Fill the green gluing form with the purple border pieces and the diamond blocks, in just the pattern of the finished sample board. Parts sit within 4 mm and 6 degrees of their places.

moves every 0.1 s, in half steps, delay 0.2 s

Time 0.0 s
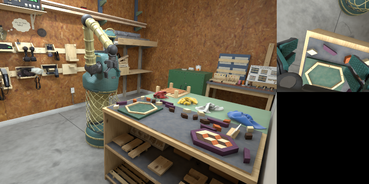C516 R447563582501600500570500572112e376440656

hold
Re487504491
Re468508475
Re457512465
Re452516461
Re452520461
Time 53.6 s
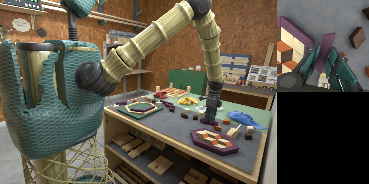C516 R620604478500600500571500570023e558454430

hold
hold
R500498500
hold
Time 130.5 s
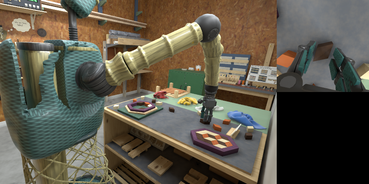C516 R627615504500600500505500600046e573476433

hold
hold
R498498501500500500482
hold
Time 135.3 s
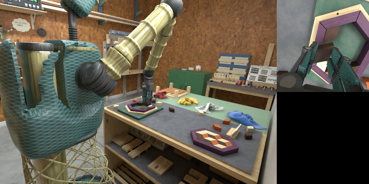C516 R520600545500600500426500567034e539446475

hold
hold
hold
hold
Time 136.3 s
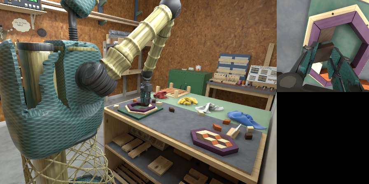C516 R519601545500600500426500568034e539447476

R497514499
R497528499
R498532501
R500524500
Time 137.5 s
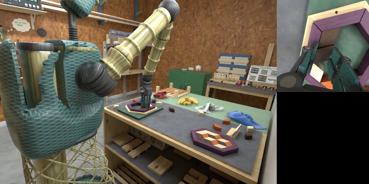C516 R520609544500600500426500568034e539449482

hold
hold
hold
R500498500
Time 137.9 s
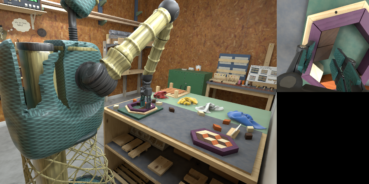C516 R520609544500600500426500568050e539449482

R500488500
R498478501
R498482501
hold
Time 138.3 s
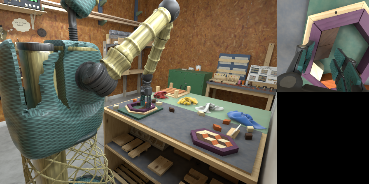C516 R520606544500600501426499568050e539448480

hold
hold
R511496495
R526490490500502500504e518502473
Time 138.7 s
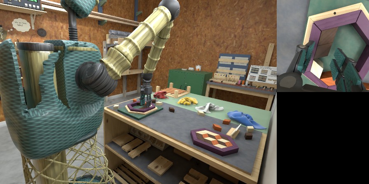C516 R520606544500600500426500568050e539448480

R555490480500506500500e535508452
R584494471500508500500e545512436
R604496463500510500500e550518425
R618498459500510500500e550522420
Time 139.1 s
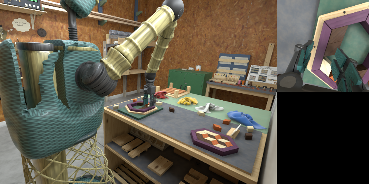C516 R531604540500600500429500570054e545449470

R623498456499512498500e547524422
R623498456499516498500e544526425
R623498456499518498500e539526428
R623500456500518500500
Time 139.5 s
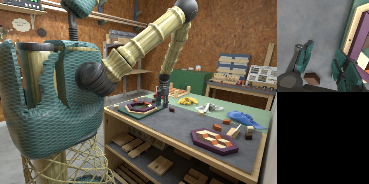C516 R557604531500600500436499577054e556455452

R624500458500518500500
R622498459499518498500e526528448
R622498459499518498500e527532449
R622498459499518498500e524532457
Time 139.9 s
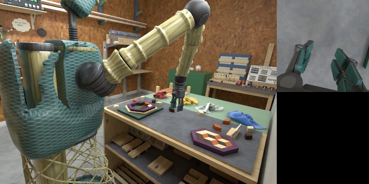C516 R584604521499600500447499585054e564461437

R624500458499520498500e523534465
R622500459499520498500e523536469
R622498459499520498500e523536473
R622498459499520498500e522538481
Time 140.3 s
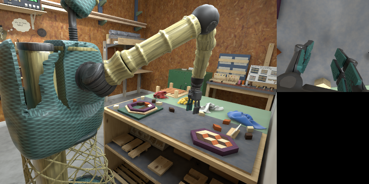C516 R611604511499600500460500592054e569470428

R622498459501520497500e520538486
R622498459501518497500e521542492
R622498459499518498500e522546500
R622500459499518498500e525552506
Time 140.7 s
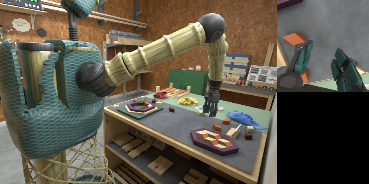C516 R641604500499600500475500597054e574479424

R623500461501516497500e524554513
R623498461501514497500e524558522
R623498461499514498500e526568530
R621500461499514498500
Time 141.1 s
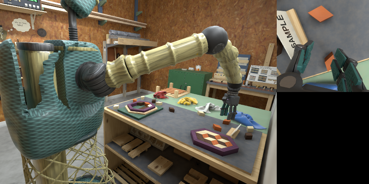C516 R665604492499600500485500599054e580491427

R611506467501510497500
R593512473501508497500
R563516483
R532518493
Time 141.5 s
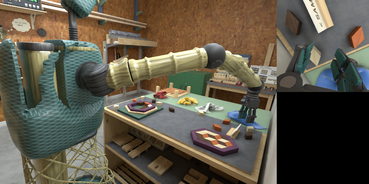C516 R689605483499600500494500600054e585509436

R512510501500502496500
R501502506
R498496505499500498500
hold
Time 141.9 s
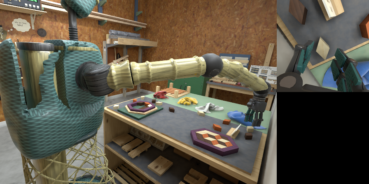C516 R693608482500600500496500600054e586515439

hold
hold
hold
R497496499
hold
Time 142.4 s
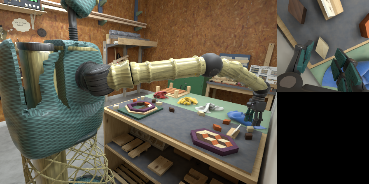C516 R693608482500600500495500600054e586515440

hold
hold
R498510501500502500500
R497520499500502500492
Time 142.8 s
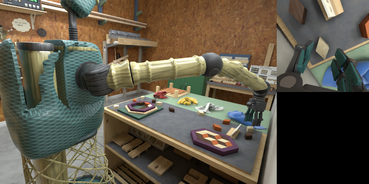C516 R693608482500600500495500600054e586515439

R496528497500502500500
R499530498
R499524498
R498512501
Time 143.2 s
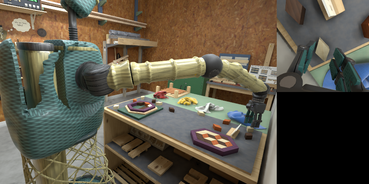C516 R693614481500600500497500600046e586518440

hold
R498498501
R498498501500500500482
hold
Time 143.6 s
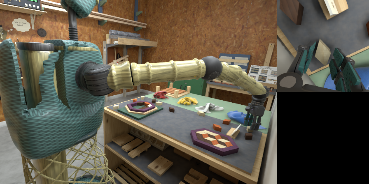C516 R693615481500600500497500600046e586519440

hold
hold
R500494500
R500476500500500500493
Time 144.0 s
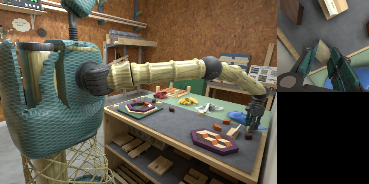C516 R693615481500600500497500600034e586519440

R498456501500500500504
R498442501
R496442502e495472489
R496462502e497484490
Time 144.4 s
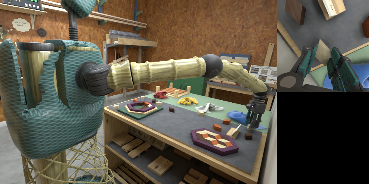C516 R693606481500600500497500600034e586514439

hold
hold
hold
hold
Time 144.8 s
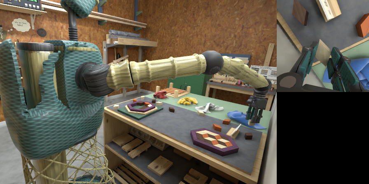C516 R693604481500600500497500600034e585512438

hold
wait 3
R499498503
hold
hold
